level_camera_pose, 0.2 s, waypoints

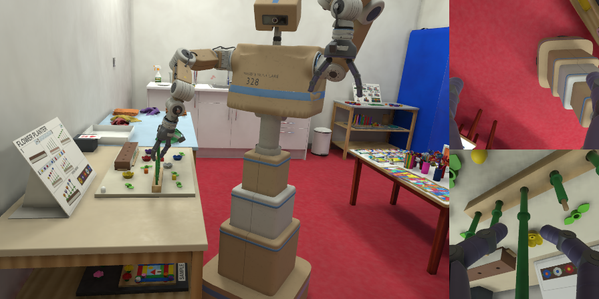R -257 429 1360, -31 94 14, -42 0 -91, 34, tips 0 -26 146, 0 25 147. L 345 87 1050, 0 100 0, -85 0 53, 126, tips 0 75 146, 0 -74 147. Base. Camera 562, 1 27 96, 100 -5 0
R436607590469594514458500409034t500500500i500500500 L586522512500600500415500553126t500500500i500500500 B500500500

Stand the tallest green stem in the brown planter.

R436608590469594514458500409026t500504500i500495500 L586522513500600500415500553126
